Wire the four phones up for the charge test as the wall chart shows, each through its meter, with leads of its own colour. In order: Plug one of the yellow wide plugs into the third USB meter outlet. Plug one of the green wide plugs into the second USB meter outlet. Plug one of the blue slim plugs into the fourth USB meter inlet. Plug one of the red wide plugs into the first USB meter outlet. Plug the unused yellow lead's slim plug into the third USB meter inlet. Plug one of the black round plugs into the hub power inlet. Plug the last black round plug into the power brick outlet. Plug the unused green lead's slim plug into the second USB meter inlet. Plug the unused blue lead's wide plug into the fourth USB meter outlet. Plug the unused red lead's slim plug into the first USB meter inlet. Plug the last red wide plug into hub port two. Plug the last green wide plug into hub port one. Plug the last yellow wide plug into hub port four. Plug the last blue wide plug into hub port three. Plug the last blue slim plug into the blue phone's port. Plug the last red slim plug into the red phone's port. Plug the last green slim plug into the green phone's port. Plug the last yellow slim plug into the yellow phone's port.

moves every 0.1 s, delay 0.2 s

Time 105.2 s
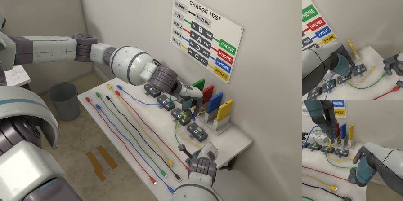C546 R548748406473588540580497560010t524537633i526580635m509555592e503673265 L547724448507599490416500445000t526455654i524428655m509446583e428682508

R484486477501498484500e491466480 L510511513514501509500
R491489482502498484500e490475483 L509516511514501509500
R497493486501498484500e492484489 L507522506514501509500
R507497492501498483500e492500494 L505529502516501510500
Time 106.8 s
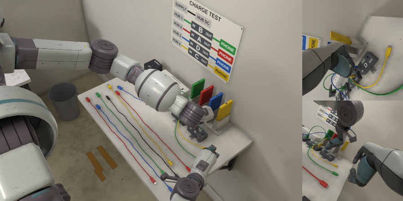C546 R560744398536582545550443565010t524537633i526580635m509555592e487680255 L554751460473586543414498449000t526455654i524428655m509446583e451677483

L500500500
hold
R500500500 L501502501497499500500
L502503502495498500500
L502504502496498500500
L501504501
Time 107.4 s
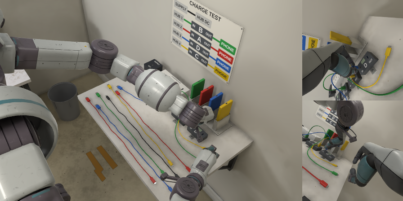C546 R560744398536582545551443564010t524537633i526580635m509555592e487681255 L554752460473587542414498449000t526455654i524428655m509446583e451678483

L500503500
L499502499
L498501498
L497501498
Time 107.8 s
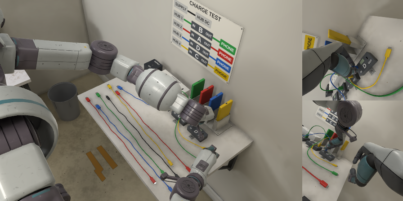C546 R560744398536582545551443564010t524537633i526580635m509555592e487681255 L555753460472588538415496447000t526455654i524428655m509446583e450679483

hold
L498501499
L498501499500503500500
L499501499500505500500
